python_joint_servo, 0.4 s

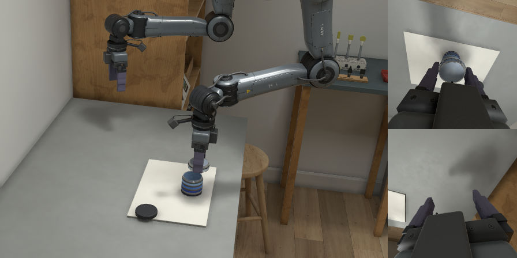R joints -3 -4 16 99 -27 -96 11, 400 -294 186, 0 0 -100, 0 -100 0, 94. L joints -22 0 -12 104 27 -81 136, 286 198 116, 0 -1 -100, 49 87 -1, 62. Torso joints 650. Base. Camera 942 1571 1009, -37 -81 -46, -92 38 7
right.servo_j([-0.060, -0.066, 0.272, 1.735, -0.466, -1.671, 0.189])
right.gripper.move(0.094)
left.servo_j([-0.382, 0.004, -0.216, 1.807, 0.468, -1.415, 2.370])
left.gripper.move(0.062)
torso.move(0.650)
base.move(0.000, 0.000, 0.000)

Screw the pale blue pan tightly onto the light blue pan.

left.servo_j([-0.331, -0.021, -0.221, 1.706, 0.468, -1.369, 2.374])
left.gripper.move(0.053)
